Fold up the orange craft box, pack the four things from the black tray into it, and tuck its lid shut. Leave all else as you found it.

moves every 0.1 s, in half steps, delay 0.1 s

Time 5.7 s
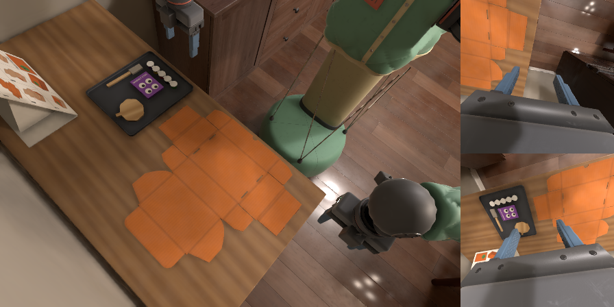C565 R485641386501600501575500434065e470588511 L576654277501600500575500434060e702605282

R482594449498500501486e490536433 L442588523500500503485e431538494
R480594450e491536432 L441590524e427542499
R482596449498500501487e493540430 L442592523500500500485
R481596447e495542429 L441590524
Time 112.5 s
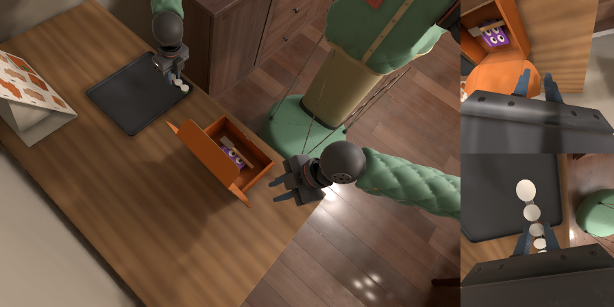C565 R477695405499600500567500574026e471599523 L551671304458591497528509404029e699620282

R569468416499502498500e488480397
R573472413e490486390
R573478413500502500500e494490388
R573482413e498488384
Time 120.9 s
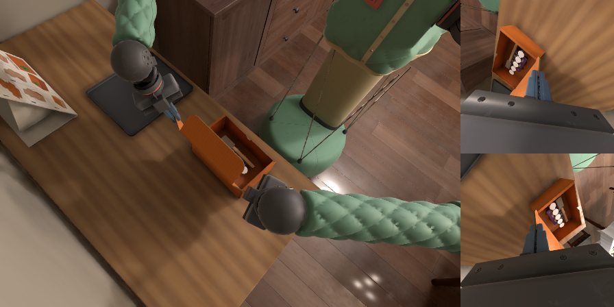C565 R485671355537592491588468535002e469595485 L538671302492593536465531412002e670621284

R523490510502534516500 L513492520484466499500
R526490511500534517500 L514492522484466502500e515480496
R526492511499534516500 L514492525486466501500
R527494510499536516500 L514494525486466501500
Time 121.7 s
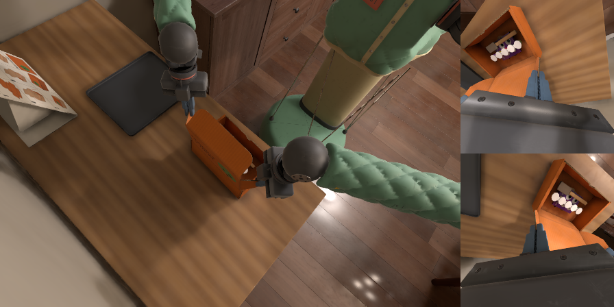C565 R494669359508597477599489487002e471583493 L542669311478597507512510401002e678613283

R528500507495536514500e506480481 L509500526488464507500
R529500506495536514500 L508500524488466507500
R528500504494536512500 L505502524489466508500
R527502502493536510500 L505504524489464508500
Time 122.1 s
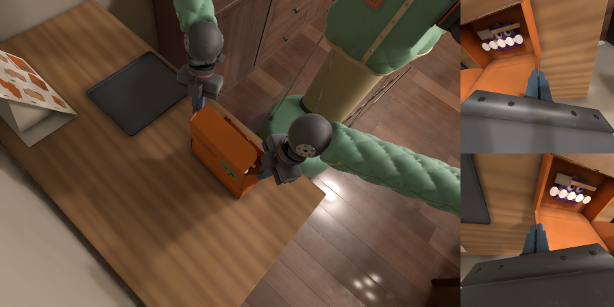C565 R499670360492596473592497462002e472578491 L543670316473596492537502407002e678611283

R524502502491536512500 L504502525490466510500
R526504501490536510500 L504504525488466511500
R527504502490534510500e504494462 L504504525491466512500e475506504
R526504501489536508500e505496459 L502506523491464512500
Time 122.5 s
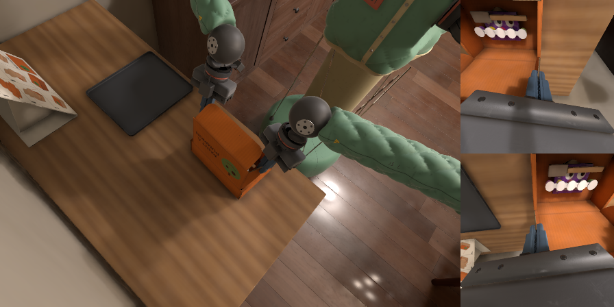C565 R504671360477593470580500440002e473576487 L543671320471593477559499419002e675611283

R524506502487534510500 L502506523489466516500
R524514509482522516500 L510514523484480519500
R525518516477508522500 L517518522476492525500
R524522522475500526500 L524522522473500528500
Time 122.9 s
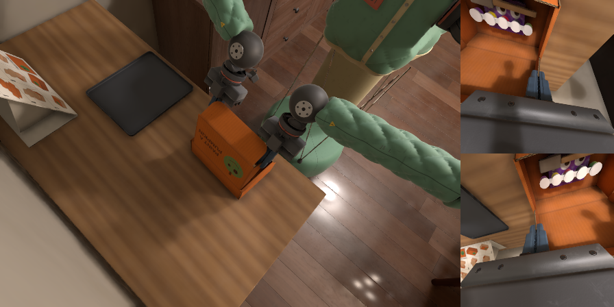C565 R508674362461585463569500427002e472578483 L545674325463585462572500430002e674614283

R523524520473500528500e494538485 L523524520473502528500e516536501
R522526519473500528500e493542480 L520526517472500529500e508538501
R519528516475500526500 L518528517473500528500e502544503
R516530515475500526500e488580484 L516532515473500528500e502550503
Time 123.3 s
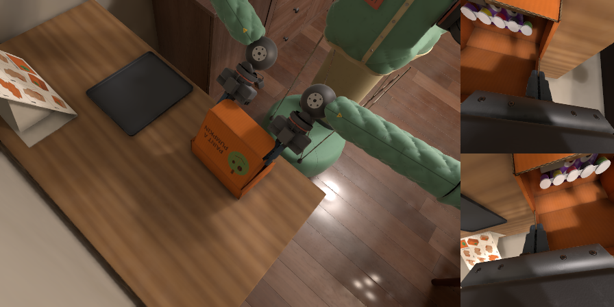C565 R512679365447567448569499428002e471586481 L549679329448567447571500430002e676621283

R515530514473500528500e486598491 L516532515473500528500
R514534515473500528500e490600487 L514532515473500528500
R511530512475500526500e497590482 L511530512475500526500
R509520506483500518500e497564490 L509520508483500518500
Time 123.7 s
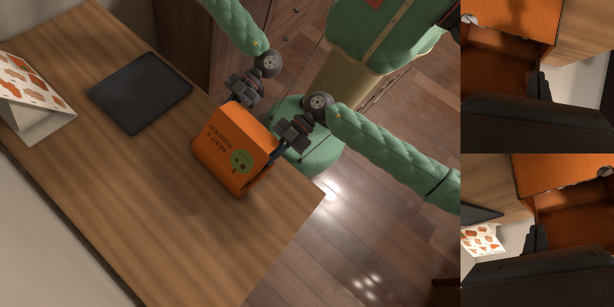C565 R515686368436545438569499428002e469605479 L551686331437545437571501430002e676631284

Re500530493
hold
hold
hold
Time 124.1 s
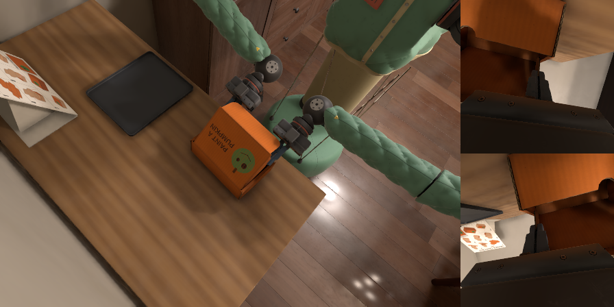C565 R515687368435541436569498428002e469608479 L552687332436541435571501430002e676633285

R501496502500500500514
hold
hold
R503498500
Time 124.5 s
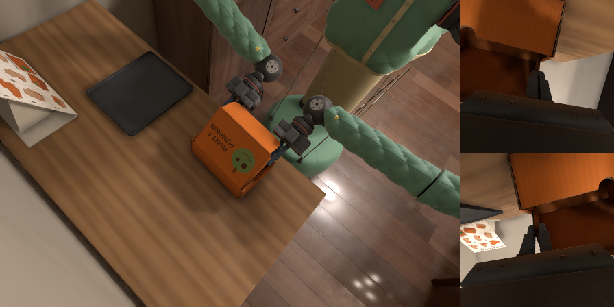C565 R515687368435541436569498428016e469608480 L552687332436541435571501430002e676633285

R505496504
R517486520
R530476537503498500500
R528470544509490498500e496498548
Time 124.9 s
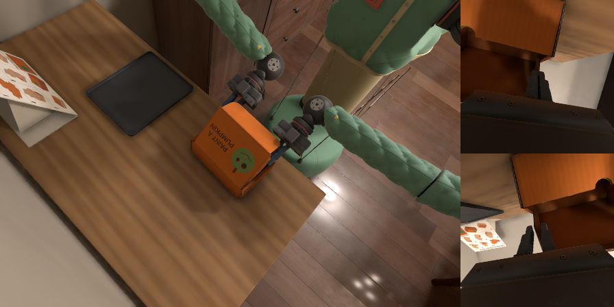C565 R518685372435541436570499428016e468608482 L552687332436541435571501430002e676633285

R515468541515482496503e494492579
R502468536520476493500
R495468531522472493500
R494466525524470495500
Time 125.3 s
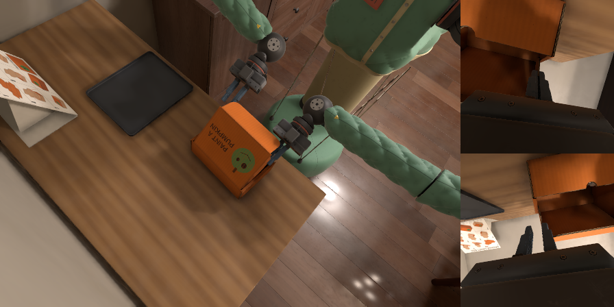C565 R519679379447552433580505440019e468603500 L552687332436541435571501430002e676633285

R496466518525468494507e509456583
R500468510524470492500e509458568
R501466502524470492507e510454547
R504466495525470494500e509468528
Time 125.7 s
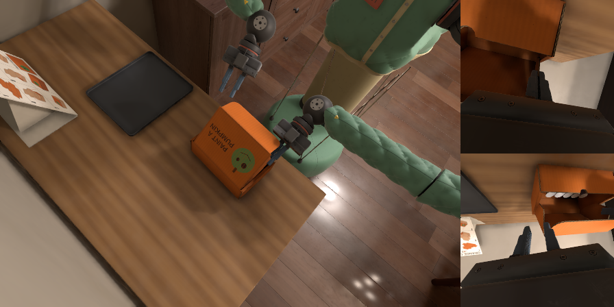C565 R518673382464566433591509460033e470593515 L552687332436541435571501430002e676633284

R504462489527468492508e509468516
R508464487525470494500
R510462483525470494508
R510466480524470492500
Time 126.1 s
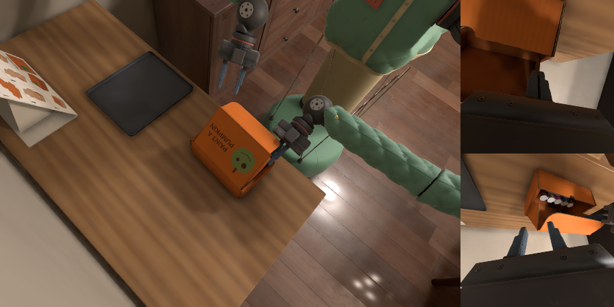C565 R519666379482579441598510483049e472584517 L551687332436541435571501430002e676633285

R509468478524470492507
R509474478525470494500
R510480477525470494508
R509488476525470494500
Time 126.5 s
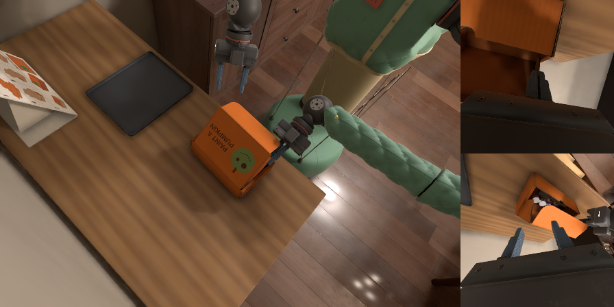C565 R520661375498588453600506506064e474573510 L551687332436541435571501430002e676633285

R509492476524470492508e505472434
R510500473525470494500e502484426
R511504472525470494507e500496420
R511512472525470494500e498508417
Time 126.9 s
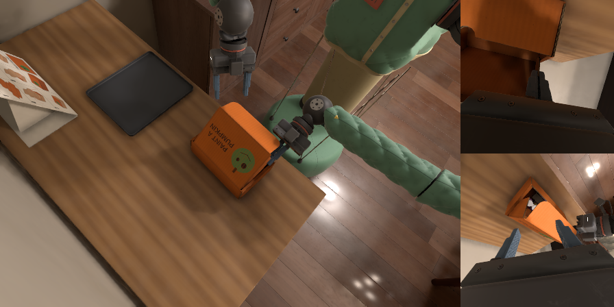C565 R522661369511595471596498528079e474569498 L551687332436541435571501430002e676633285

R510514470524470492508e500510413
R509520468525470494500
R509520468525468494508
R510520470525470494500
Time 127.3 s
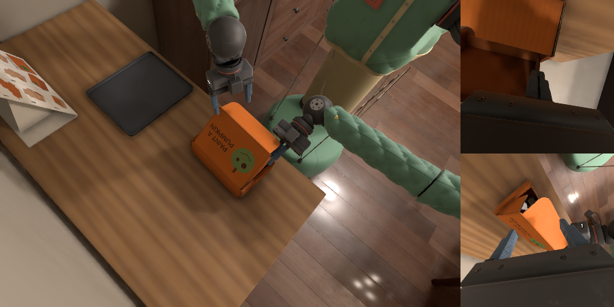C565 R523665362520598491587486547095e475571481 L551687332436541435571501430002e676633285

R509522468525470494508
R511520467524470495500
R511522467522470493504e518526397
R510524473522472493500
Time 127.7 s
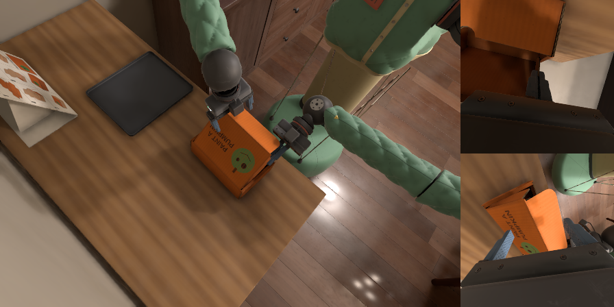C565 R525670356524596513574473561107e477575463 L552687332436541435571501430002e676633285

R510528480519478496495
R511534494512486499500
R511534504
R507520510
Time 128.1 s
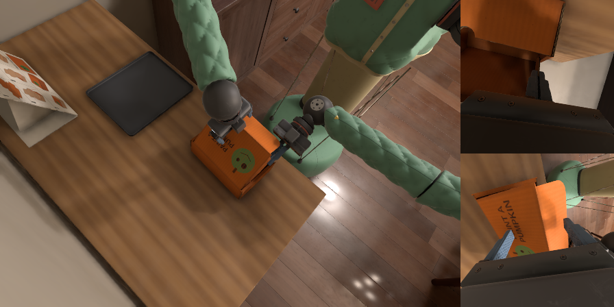C565 R526677353524594525567465566102e479579453 L552687331436541435571501430002e676633285

hold
R500498503
hold
hold
hold
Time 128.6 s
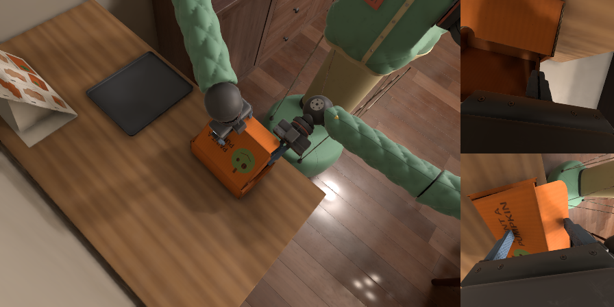C565 R527678354524594525567466566102e479580453 L552687331436541435571501430002e676633285

hold
hold
R500498503
hold
R500498503
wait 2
L501498502500500500514
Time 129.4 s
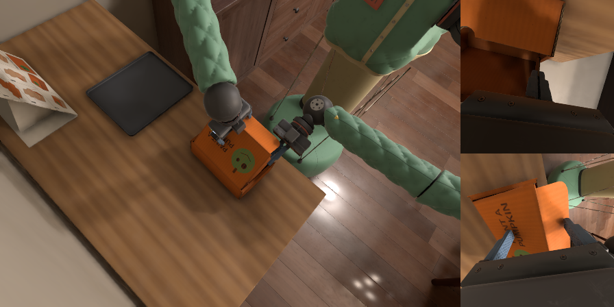C565 R526678354524594525567466566102e479580454 L552687331436541435571501430002e676633285

hold
hold
hold
L504494505
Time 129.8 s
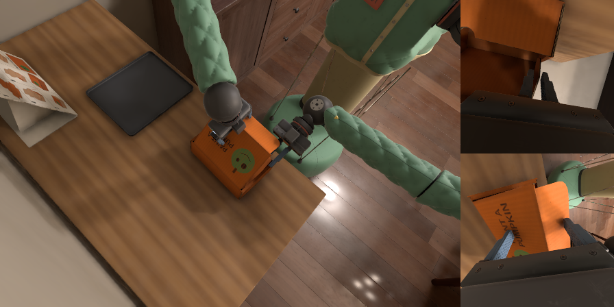C565 R526678354524594525567466566102e479580454 L552687331436541435571501430016e676633285

L519484518
L538474531498500501520
L559462516e541484492
R501498502498500501492e503504488 L569454489500500500522e572468489
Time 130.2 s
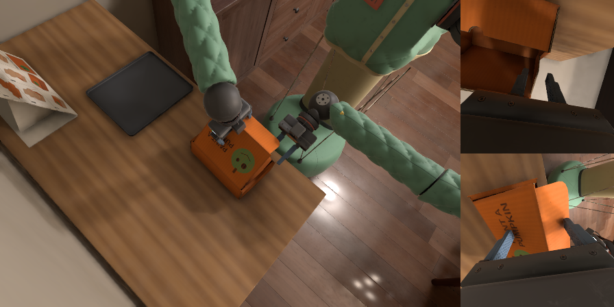C565 R526678354524594525567466566102e479580454 L558683335436541435571500430036e680632284

R503504500490500507500e502496493 L575448464e599460489
R504512502484500515485 L572452456501500502513e610462493
R502518503480500520500 L560460460e596470498
R501516502480500520493 L542472473500500500500e570480500
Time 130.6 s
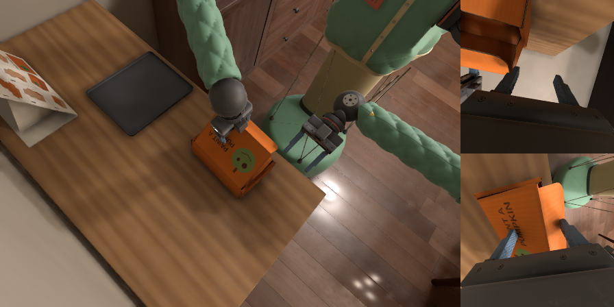C565 R527680354516598516569478568087e479576456 L573674327435541436571501430069e700624282

R497516500480500520500 L521484484e536488501
R497516500482500519492 L506492495
R494514499483500518500
R497512500485500516496
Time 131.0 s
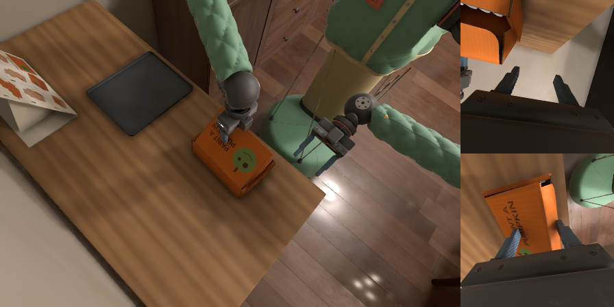C565 R526683353502600503571496570073e480573457 L575672325435541436571501430069e705622283

R498510501486500515500
R498510501488500511500
R498506501492500506497
R500502503497500502500
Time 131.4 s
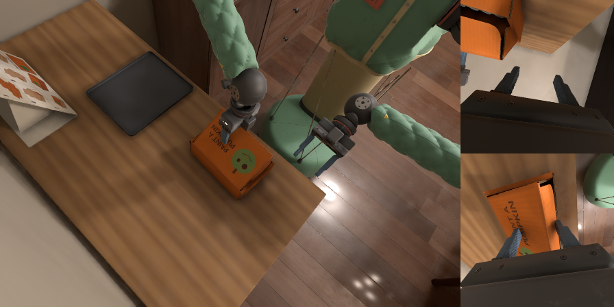C565 R526685353494600494571508570067e480572457 L576672325435541435571501430069e705622283

hold
hold
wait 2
R500498503 L498496504
L496496505
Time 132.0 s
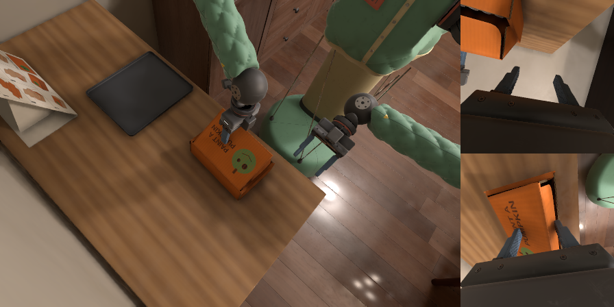C565 R526685353494600494571508570067e480571457 L575672325435541435571501430069e705622282

hold
hold
hold
R504506505493500508500
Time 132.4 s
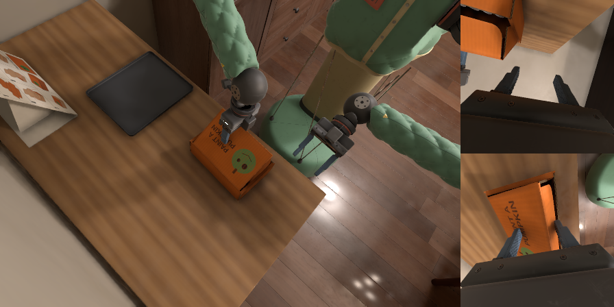C565 R526685353494600494571508570067e480571457 L575672325436541435571501430069e704622282

R505516506487500512500e496518495
R506520508483500518500e488538501
R504520509485500516500
R503518508494500505500 L500498503
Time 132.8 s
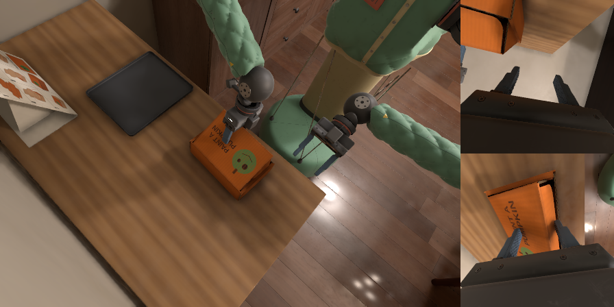C565 R527689354483597484569523569067e479575458 L575672325436541435571501430069e704623282

R505514506505500494500
R505510506515500484500
R505510506520500480508
R507512510522500479500
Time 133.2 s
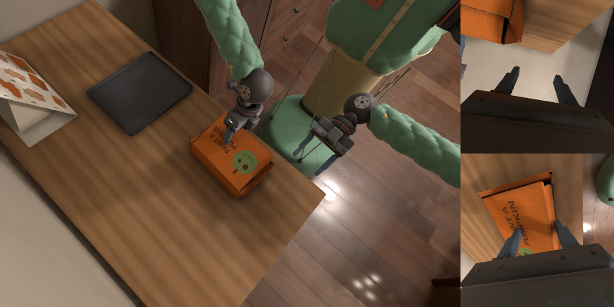C565 R528691355491599491570513570069e478578458 L575672325436541435571501430069e704623282

R508514511520500480511
R507512510515500484500
R507510510513500488500
R503508508510502490500e499522486
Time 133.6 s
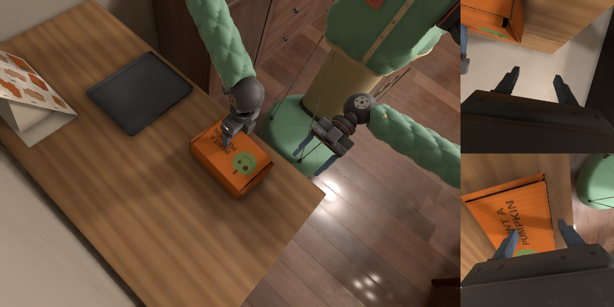C565 R529694356502600502571497570081e477582456 L575672325436541435571501430069e704623282

R502508506508502491500e501518484
R501506504507500492500
R501506504
R500502503503500498500
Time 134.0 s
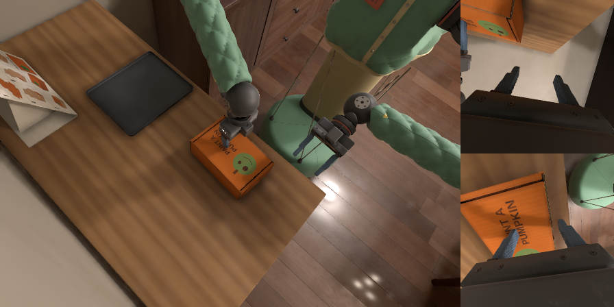C565 R529695356506600507571491570080e477583456 L575672325436541435571501430069e704623282

hold
hold
R501476504502500499508
R499448508502500499512
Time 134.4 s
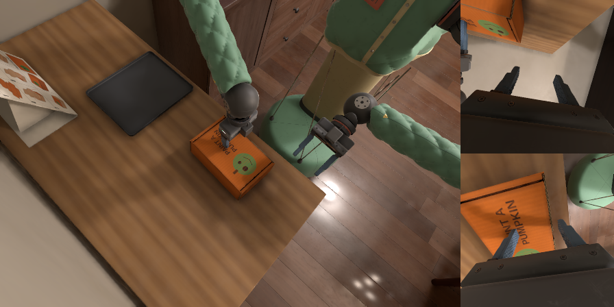C565 R529693356507599508571490570080e477583456 L575672325436541435571501430069e704623282

R486424525e496468535
R472418546e489466563
R455422566e485472586
R446432578500500500500e485484594
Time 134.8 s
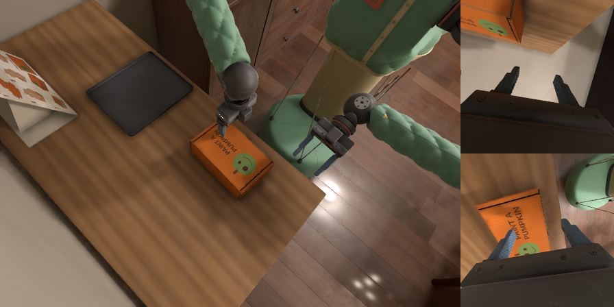C565 R524678364507599507571490570092e475575469 L575672325435541435571501430069e704622282

R441438581e487488600
R441440579e490492600
R452448566e494496579
R464460549e498496554
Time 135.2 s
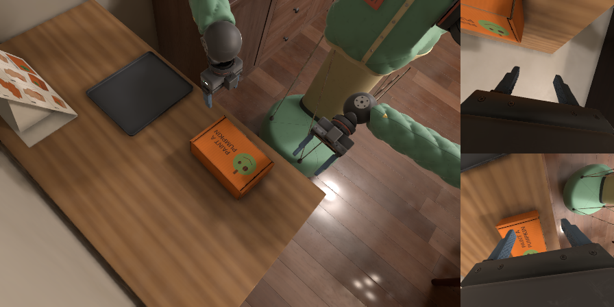C565 R512667380507599507571490570092e473573491 L575672326436541435571501430069e705623282

R482476529e498502527
Re497508502
hold
hold
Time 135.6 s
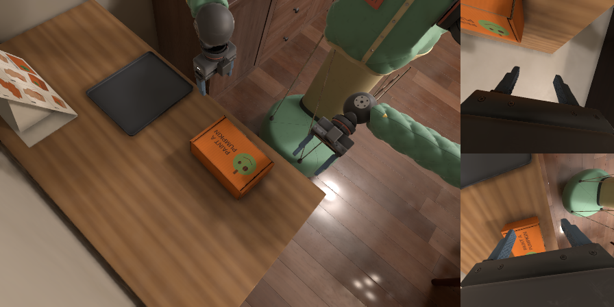C565 R510664383507599507571490570092e473573496 L575672325436541435571501430069e704623282

hold
hold
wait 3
R503498500
hold
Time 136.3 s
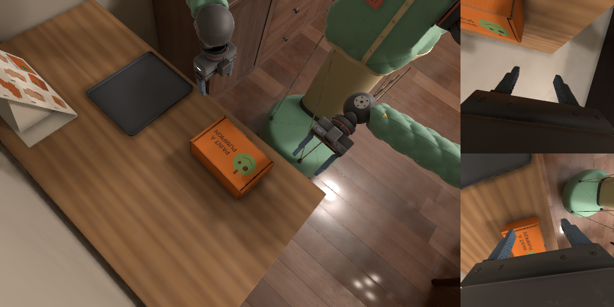C565 R510664383507599508571490570092e473572496 L575672325436541435571501430069e704623282

hold
hold
hold
hold
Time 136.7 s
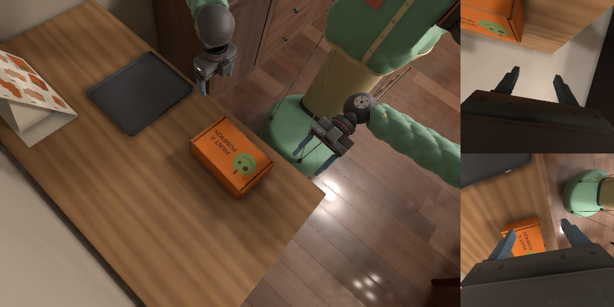C565 R510664383507599508571490570092e473572496 L575672325436541435571501430069e704623282

hold
hold
hold
hold
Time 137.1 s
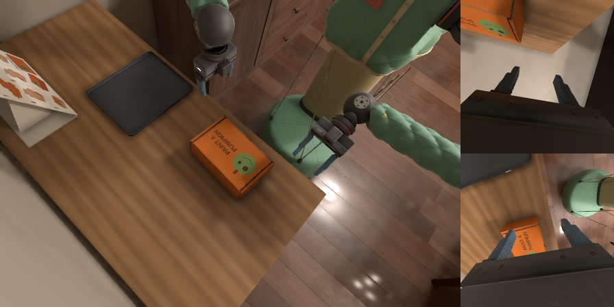C565 R510664383507599508571490570092e473572496 L575672325436541435571501430069e704623282

done
